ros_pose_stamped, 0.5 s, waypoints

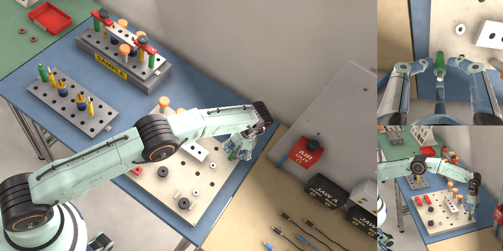R 573 -358 75, 0 0 -100, 38 93 0, 35, tips 0 -25 146, 22 13 146, -22 13 147. Base. Camera -61 -377 1149, 48 18 -86, 57 -81 16
pose: {position: {x: 0.5729, y: -0.3577, z: 0.0746}, orientation: {x: 0.192, y: 0.981, z: 0.000, w: 0.001}}
gripper: {position: 0.0351}
thumb: {thumb_x: 0.0000, thumb_y: -0.0253, thumb_z: 0.1465}
index: {index_x: 0.0224, index_y: 0.0125, index_z: 0.1463}
middle: {middle_x: -0.0223, middle_y: 0.0130, middle_z: 0.1468}
base: {forward: 0.0000, left: 0.0000, turn_left: 0.000}

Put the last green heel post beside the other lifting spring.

pose: {position: {x: 0.5728, y: -0.3578, z: 0.0749}, orientation: {x: 0.192, y: 0.981, z: 0.000, w: 0.001}}
gripper: {position: 0.0179}
thumb: {thumb_x: 0.0000, thumb_y: -0.0159, thumb_z: 0.1465}
index: {index_x: 0.0154, index_y: 0.0089, index_z: 0.1463}
middle: {middle_x: -0.0135, middle_y: 0.0078, middle_z: 0.1469}
base: {forward: 0.0000, left: -0.0001, turn_left: 0.000}
